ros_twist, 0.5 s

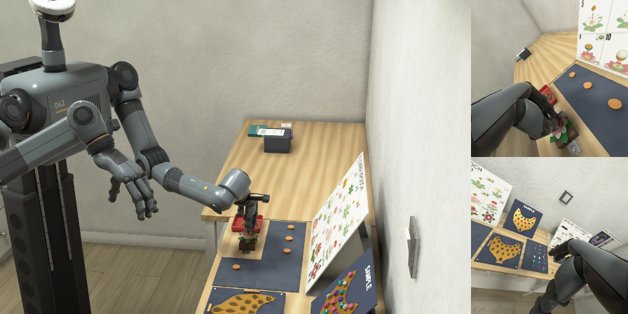R 540 -240 355, 0 0 -100, 100 0 0, 96, tips 17 -13 122, 29 106 123, 6 107 125, -18 107 121. L 554 250 68, -1 1 -100, 33 -94 -1, 4, tips 17 -35 124, 24 -54 125, 6 -56 124, -13 -41 61. Base. Camera 1413 -1120 967, -51 77 -38, 84 55 -2

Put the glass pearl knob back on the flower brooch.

right_twist: {linear: {x: 0.000, y: 0.000, z: 0.000}, angular: {x: 0.00, y: 0.00, z: 0.00}}
right_gripper: {position: 0.096}
right_thumb: {thumb_x: 0.000, thumb_y: 0.000, thumb_z: 0.000}
right_index: {index_x: 0.000, index_y: 0.000, index_z: 0.000}
right_middle: {middle_x: 0.000, middle_y: 0.000, middle_z: 0.000}
right_ring: {ring_x: 0.000, ring_y: 0.000, ring_z: 0.000}
left_twist: {linear: {x: 0.000, y: -0.010, z: 0.000}, angular: {x: -0.02, y: 0.01, z: -2.22}}
left_gripper: {position: 0.000}
left_thumb: {thumb_x: 0.000, thumb_y: -0.003, thumb_z: -0.002}
left_index: {index_x: 0.000, index_y: 0.000, index_z: 0.000}
left_middle: {middle_x: 0.000, middle_y: 0.000, middle_z: 0.000}
left_ring: {ring_x: 0.000, ring_y: 0.000, ring_z: -0.002}
cmd_vel: {linear: {x: 0.000, y: 0.000}, angular: {z: 0.000}}
